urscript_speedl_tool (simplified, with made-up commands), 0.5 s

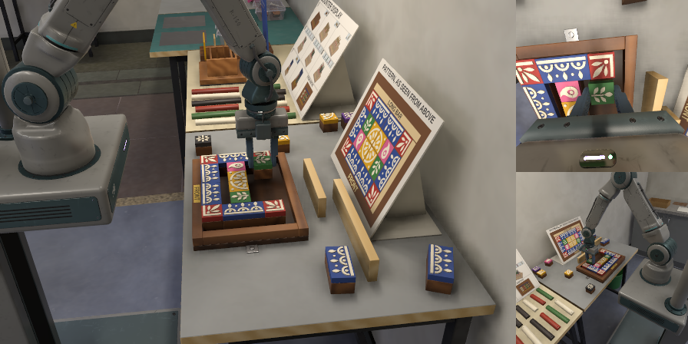R -7 580 1010, 0 100 0, 99 0 11, 40. Base. Camera 640, -1 52 86, 100 3 0

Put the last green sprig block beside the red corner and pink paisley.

speedl(in_tool([0.005, -0.001, 0.019, 0.00, 0.00, 0.00]), a=5)
rq_move(127)
set_base([0.000, 0.000, 0.000])
